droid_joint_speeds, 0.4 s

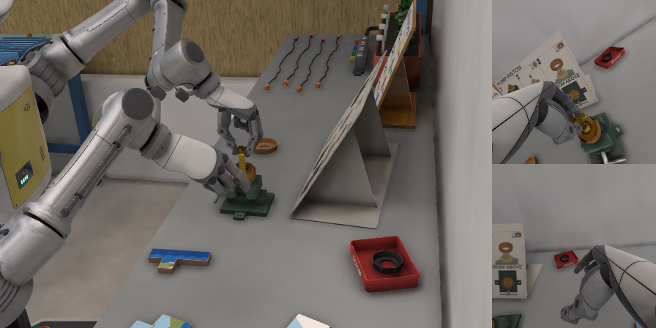R joints 57 70 -24 117 -116 83 -86, 607 -218 1017, 28 51 -81, 87 -50 -1, 48, tips 11 7 134, 16 95 136, 7 47 80, -11 43 71. L joints 116 48 -102 121 70 -67 104, 613 19 966, 0 1 -100, -100 0 0, 8, tips 17 -39 133, 26 -64 135, 9 -62 135, -11 -46 60. Torso joints 564. Base. Camera 755 -1181 1557, -10 88 -46, 99 7 -7

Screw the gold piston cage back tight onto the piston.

[0.00, 0.00, 0.00, 0.00, 0.00, 0.00, 0.00, 0.54, 0.000, 0.000, 0.000, 0.000, 0.000, 0.000, 0.000, 0.000, 0.000, 0.000, 0.000, 0.000, -0.09, 0.18, 0.02, 0.02, -0.07, 0.48, -0.78, 1.00, 0.000, 0.000, 0.000, 0.000, 0.000, 0.000, 0.000, 0.000, 0.000, 0.000, 0.000, 0.000, -0.002, 0.000, 0.000, 0.000]
